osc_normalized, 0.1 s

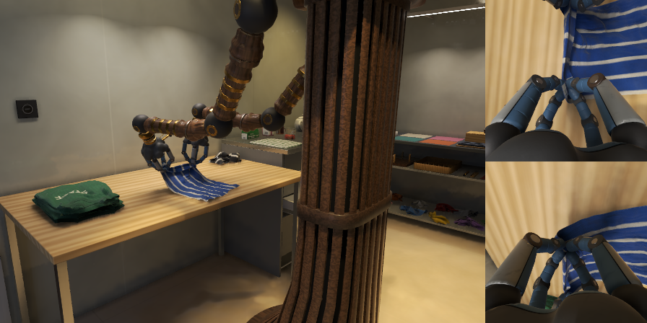R 807 -71 908, 22 0 -98, -69 71 -16, 11, tips 0 -16 174, 12 1 172, -1 15 173, -14 -2 173. L 806 116 908, 21 -50 -84, -73 -65 20, 2, tips 0 13 175, 9 -1 172, -1 -8 172, -10 5 174. Base. Camera -629 1035 1319, 68 -70 -22, -72 -70 0

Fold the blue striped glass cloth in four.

[0.006, -0.001, -0.005, 0.000, 0.000, 0.000, 1.00, 0.000, 0.000, 0.000, 0.000, 0.000, 0.000, 0.000, 0.000, 0.000, 0.000, 0.000, 0.000, 0.005, 0.001, -0.004, 0.000, 0.000, 0.000, 1.00, 0.000, 0.000, 0.000, 0.000, 0.000, 0.000, 0.000, 0.000, 0.000, 0.000, 0.000, 0.000, 0.000, 0.000, 0.000]
